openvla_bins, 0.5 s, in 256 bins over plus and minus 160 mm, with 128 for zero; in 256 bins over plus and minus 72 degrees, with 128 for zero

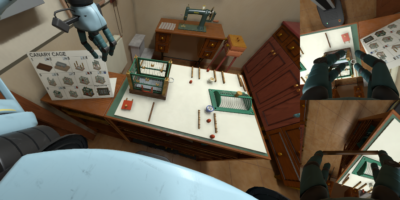R 715 70 440, -4 42 91, -96 23 -15, 112, tips 18 -69 130, 19 72 128, -19 62 132, -19 -60 133. L -169 -167 359, 0 54 84, -90 -36 23, 21, tips 19 18 131, 19 -18 131, -19 -19 131, -19 18 131. Base. Head 14 57. Camera 563, 0 -54 -84

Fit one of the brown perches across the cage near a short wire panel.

129 129 128 128 128 128 250 128 133 129 128 121 130 128 121 130 128 134 130 129 128 127 128 128 128 47 128 128 128 128 128 128 128 128 128 128 128 128 128 128 128 128 128
